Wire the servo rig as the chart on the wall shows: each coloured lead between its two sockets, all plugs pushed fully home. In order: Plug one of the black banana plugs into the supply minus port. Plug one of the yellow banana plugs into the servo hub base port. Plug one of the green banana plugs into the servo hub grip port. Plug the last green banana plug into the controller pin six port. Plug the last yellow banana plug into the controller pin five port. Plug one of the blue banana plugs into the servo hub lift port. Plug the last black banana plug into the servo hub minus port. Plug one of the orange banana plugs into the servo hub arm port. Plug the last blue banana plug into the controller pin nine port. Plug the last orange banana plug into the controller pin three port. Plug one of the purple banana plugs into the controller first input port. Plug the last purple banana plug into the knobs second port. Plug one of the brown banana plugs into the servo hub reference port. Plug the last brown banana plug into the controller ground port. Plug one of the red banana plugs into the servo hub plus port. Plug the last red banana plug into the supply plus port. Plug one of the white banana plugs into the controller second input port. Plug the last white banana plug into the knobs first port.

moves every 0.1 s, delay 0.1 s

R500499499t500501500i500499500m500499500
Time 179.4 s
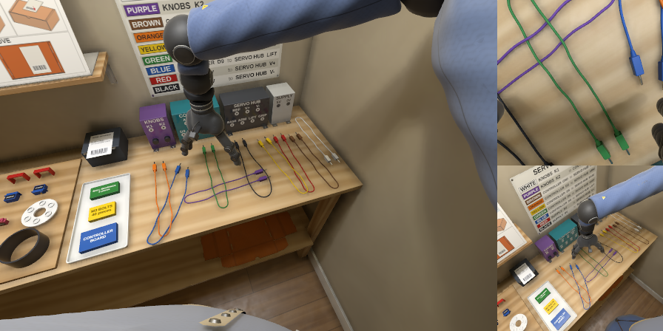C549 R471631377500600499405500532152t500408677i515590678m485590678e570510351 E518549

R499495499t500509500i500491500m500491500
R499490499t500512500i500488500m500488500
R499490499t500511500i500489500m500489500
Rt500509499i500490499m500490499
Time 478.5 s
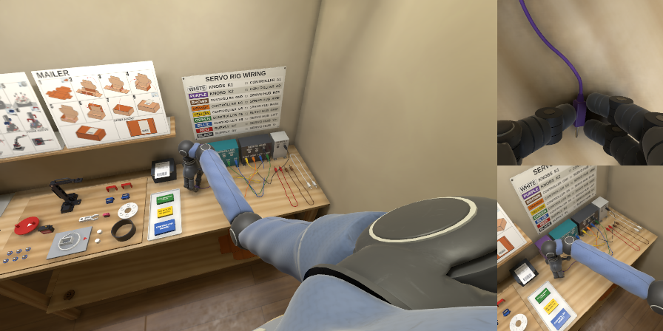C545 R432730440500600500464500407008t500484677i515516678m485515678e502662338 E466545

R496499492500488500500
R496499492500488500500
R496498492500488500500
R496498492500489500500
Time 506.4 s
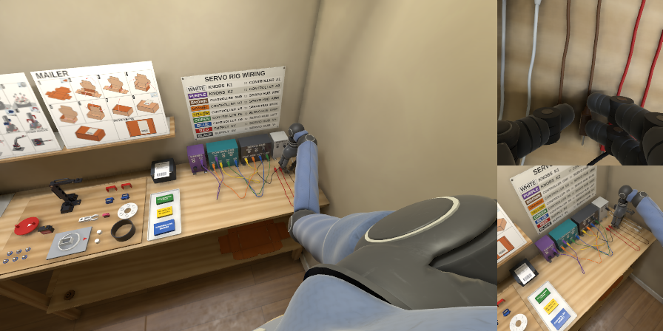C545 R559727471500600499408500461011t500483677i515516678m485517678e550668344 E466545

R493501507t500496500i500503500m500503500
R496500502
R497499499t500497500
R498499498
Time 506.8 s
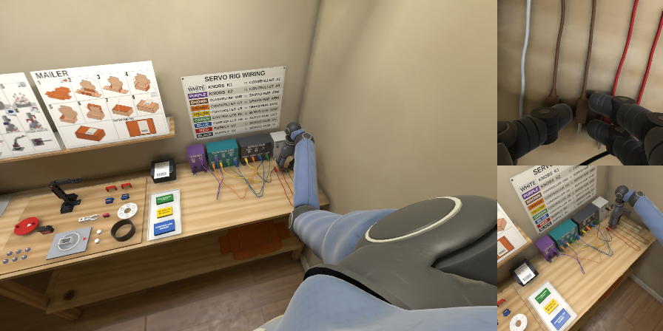C545 R557728474500600499408500461016t500480677i515519678m485519678e551666347 E466545

R498500498
R499504498
R499508498m500502500
R500506498
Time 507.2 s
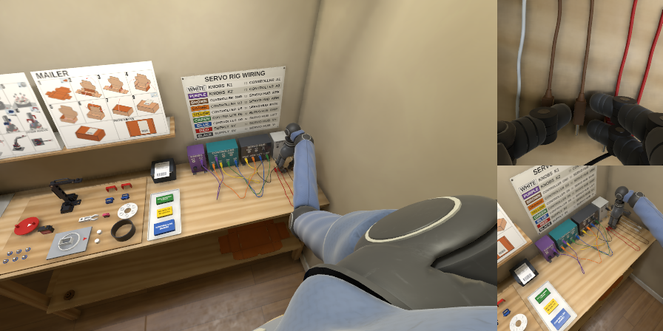C545 R557729474500600500408500461017t500479677i515519679m485518678e551666347 E466545

hold
Rt500504500i500495500m500495500
Rm500495500
Rt500505500
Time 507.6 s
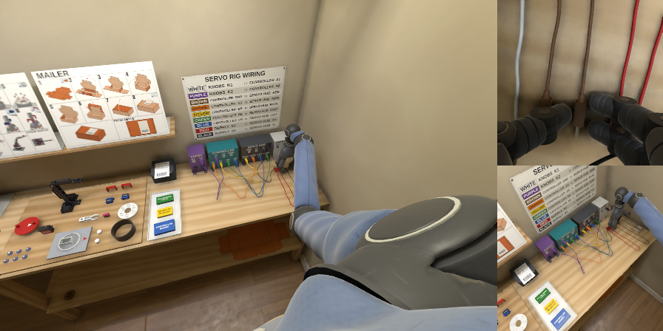C545 R557730474500600500408500461015t500480677i515518678m485518678e551666347 E466545

R499502498t500505500i500495500m500495500
Rt500505500i500495500m500495500
Rt500500499i500499500m500499500
Rt500504499i500496499m500497499
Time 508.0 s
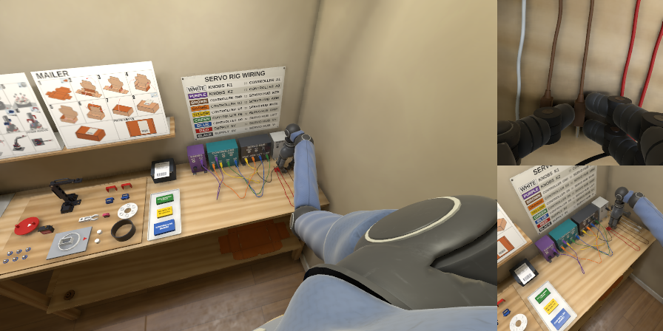C545 R557730474501600500408501461009t500483677i515514679m485514679e551666347 E466545

Rt500508497i500494498m500494498
Rt500511496i500492497m500493497
hold
hold
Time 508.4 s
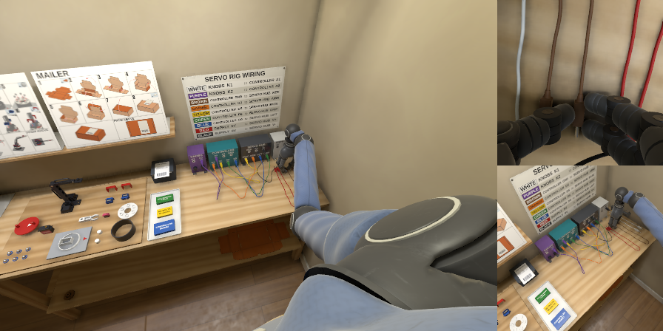C545 R557730474501600500408501461007t500483676i515513678m485513678e552666347 E466545

Rt500510497
hold
hold
R501499490
R504495483
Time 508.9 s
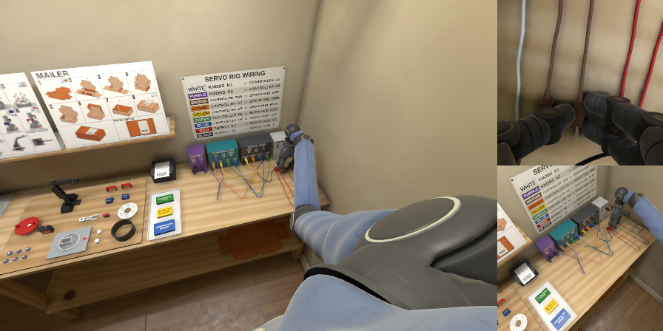C545 R557730474501600500408501461007t500483677i515513678m485513678e552666347 E466545

R505488483
R504480488
R501470492501500500500
R501461496501500500500
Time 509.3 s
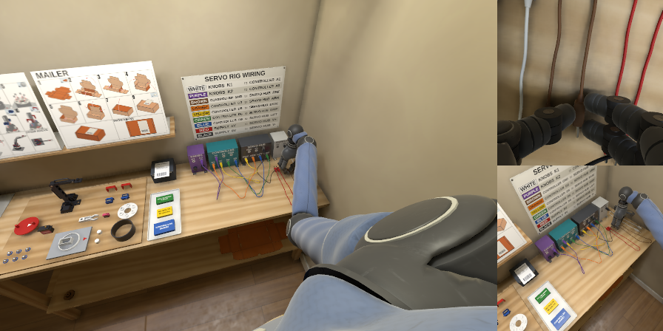C545 R558725468500600500408500461007t500484677i515513678m485513678e547669341 E466545

R500457499
R498457500500500500500
R491460500
R480466500500501500500
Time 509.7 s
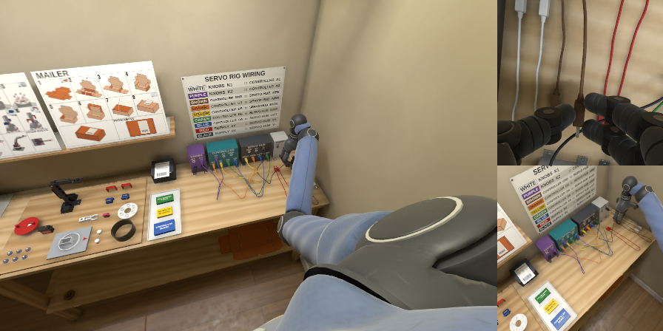C545 R559708467499600502408500461007t500484677i515513678m485513678e540668343 E466545

R466479502
R455491503499502499500
R449497503499503500500
R449498503499503500500
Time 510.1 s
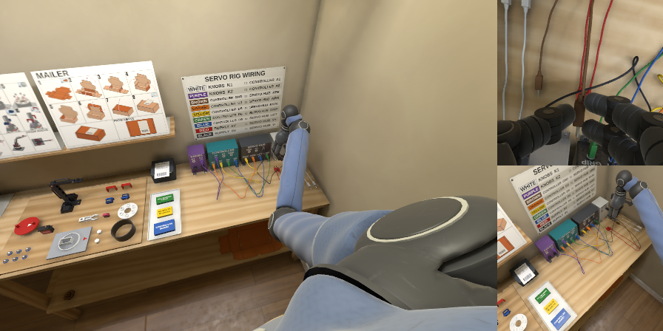C545 R545699469500600502407501463007t500484677i515513678m485513678e532666345 E466545

R450498503499502500500
R451498504500502500500
R451498504500502501500
R453500505499502501500
